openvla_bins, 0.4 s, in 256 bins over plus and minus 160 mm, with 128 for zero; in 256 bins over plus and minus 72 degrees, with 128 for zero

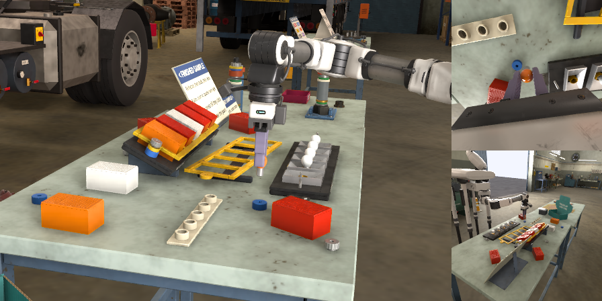R 71 17 1261, -5 97 25, 16 -23 96, 25. Base. Camera 427, 4 -97 -25

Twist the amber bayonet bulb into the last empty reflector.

172 118 177 129 104 121 42 128 128 128
